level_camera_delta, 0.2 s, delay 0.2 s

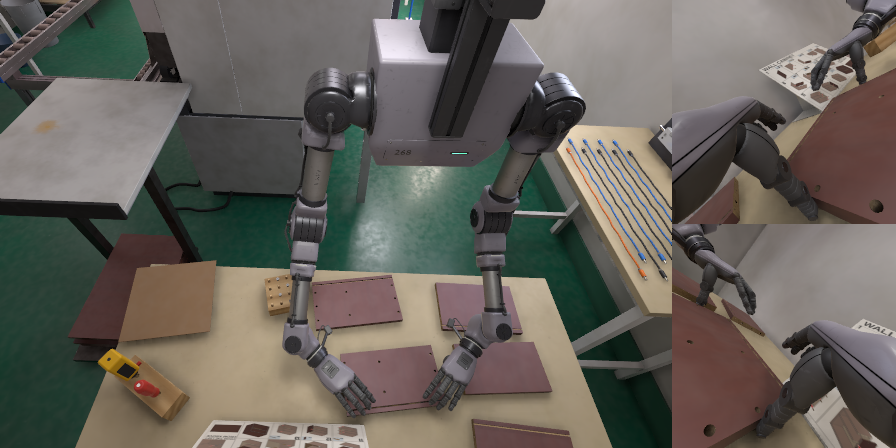R 88 1046 205, 45 80 -40, 60 -60 -52, 96, tips 14 -15 122, 26 105 124, 5 106 125, -16 106 122, -40 102 103. L 319 1046 221, -40 80 -45, 54 60 60, 96, tips 20 20 120, 26 -105 124, 5 -106 125, -16 -106 122, -40 -102 103. Base. Camera 1855, 3 79 61, 100 -3 0

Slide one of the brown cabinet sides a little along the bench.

R501500492500510499496t506509504 L494500470499509502497t500480507i500500500m500500500 B500500500
